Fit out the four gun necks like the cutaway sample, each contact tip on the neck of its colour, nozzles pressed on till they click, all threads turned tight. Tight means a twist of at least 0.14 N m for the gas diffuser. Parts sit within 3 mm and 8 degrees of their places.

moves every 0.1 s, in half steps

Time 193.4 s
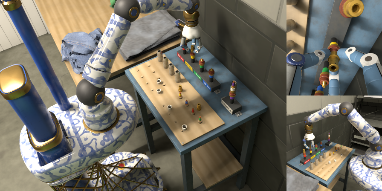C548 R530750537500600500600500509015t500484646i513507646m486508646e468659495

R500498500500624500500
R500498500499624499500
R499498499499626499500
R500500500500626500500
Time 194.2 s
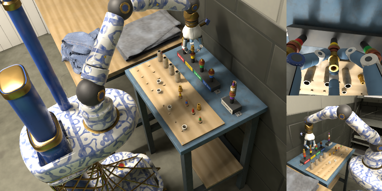C548 R530751537500600500500500400015t500484646i513507646m486508646e460662504

hold
R500498500
Rt500510496i485494493m513490493
Rt500518490i476488484m522485484
R500498500500502500500t500524485i468483475m530480475
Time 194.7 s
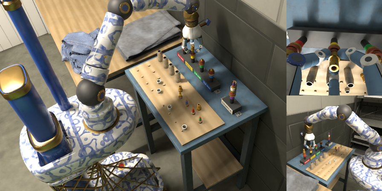C548 R530751537500600500498500400014t500485646i512508646m486508646e460662504

R499498501500516500500t500519489i474486482m524484482
R497498500500530500500t500517491i477488485m522485485
R497498500500534500500t500518490i476487483m524485483
R497498500500534500500t500520488i473485480m526483480
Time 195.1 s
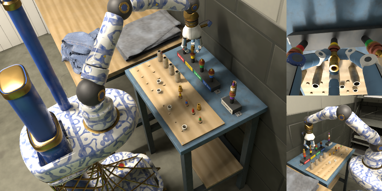C548 R529751537500600500481500402014t500485645i512507646m487507645e460662505

R499498501500530500500t500523486i470484477m529482477
R499498501500524500500t500524485i468484475m530481475
R499498501500520500500m529480476
R499498501500518500500
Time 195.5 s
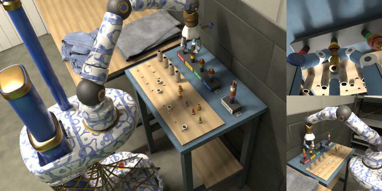C548 R529751537500600500464500407013t500486645i513507646m488508645e459663506

R499498501500516500500
R499498501500516500500
R499498501500514500500
R499498501500512500500
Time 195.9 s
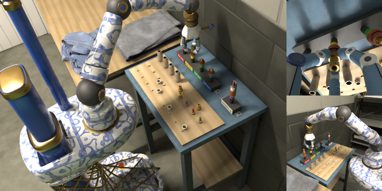C548 R529751537500600500453500412013t500486645i513506646m488508645e459663507

R499498501500512500500
R499498501500512500500
R499498501500510500500
R499498501500510500500i466486475m527478476
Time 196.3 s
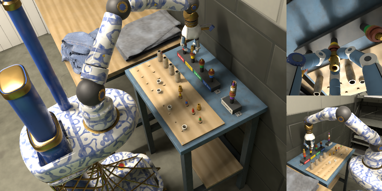C548 R529751537500600500447500415013t500486645i513506646m488509645e458664507

R500498500500510500500
R500498500500510500500
R500498500500508500500
R499498501500508500500i465487474m526477476
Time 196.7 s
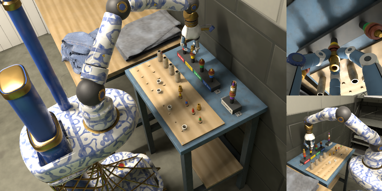C548 R529751537500600500442500419013t500485645i513506646m488509645e458664508

R499498501500508500500
R500498500501508501500
R500498500501508501500
R499498501500508500500
